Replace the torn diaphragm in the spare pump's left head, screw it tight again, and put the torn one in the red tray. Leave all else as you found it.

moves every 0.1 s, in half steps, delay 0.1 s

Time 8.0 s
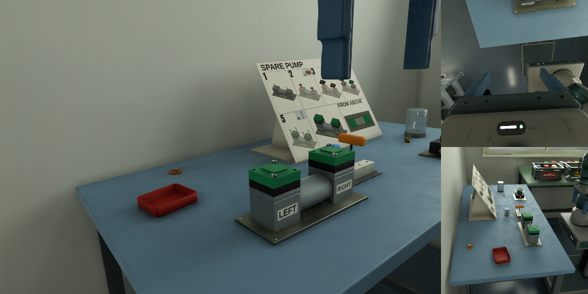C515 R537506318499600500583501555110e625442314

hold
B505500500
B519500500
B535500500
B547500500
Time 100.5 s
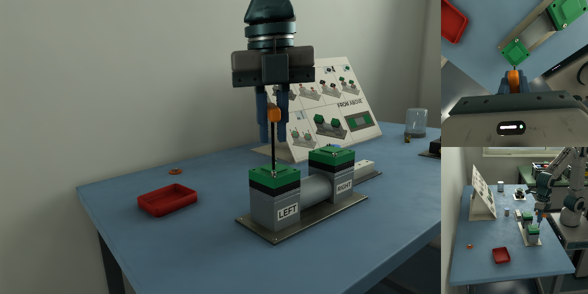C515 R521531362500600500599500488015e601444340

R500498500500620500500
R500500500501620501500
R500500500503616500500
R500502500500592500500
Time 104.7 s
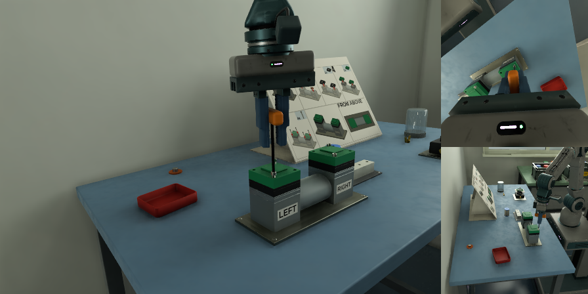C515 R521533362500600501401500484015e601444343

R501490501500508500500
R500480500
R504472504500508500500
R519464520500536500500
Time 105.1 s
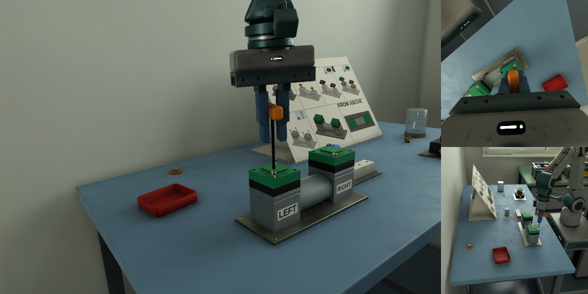C515 R521530362500600500401500487015e602444342

R540460542500568500500
R560470562500592500500
R573486574500602500500
R578500581500606500500
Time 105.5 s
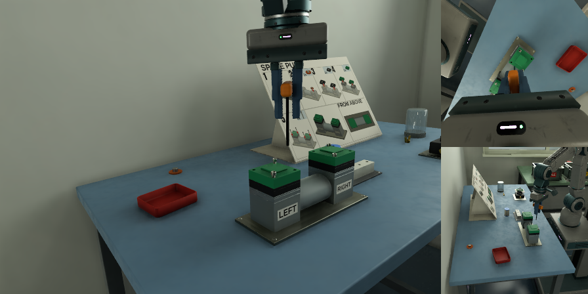C515 R530524371500600500406500535015e607443339

R579502579501606499500
R579502579501606499500
R578502581501606499500
R578502581500606500500
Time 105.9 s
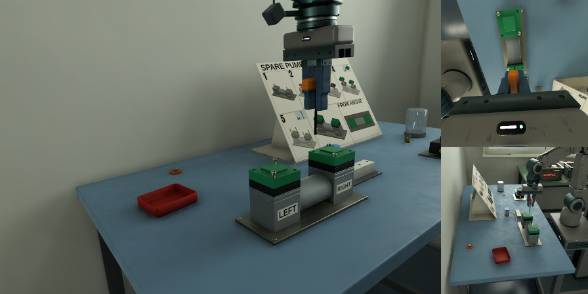C515 R545524387500600500454500589015e612442336

R578504581500606500500
R576508580501606499500
R578514578501606499500
R569532573501606499500
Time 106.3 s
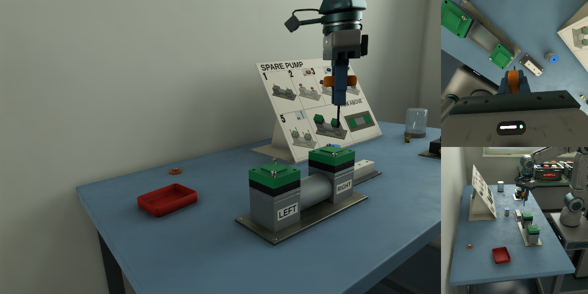C515 R561526403500600500526500597015e614442337

R560552562501602499500
R537570539501580499500
R518578519501554499500
R504568504501528499500
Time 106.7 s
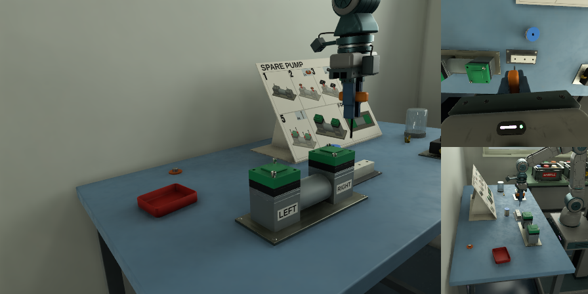C515 R571536414500600500578500563015e613443344

R500554500
R500536500
R500524500
hold
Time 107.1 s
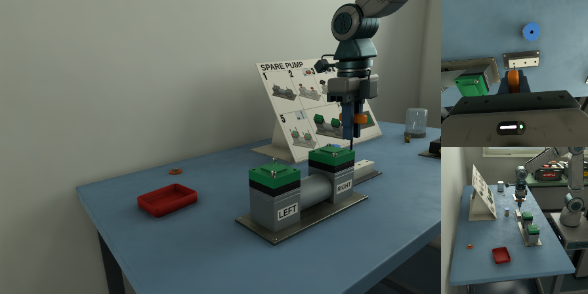C515 R572547414501600500583499556015e610444349

hold
hold
R500500500
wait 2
R499508499
R499518499
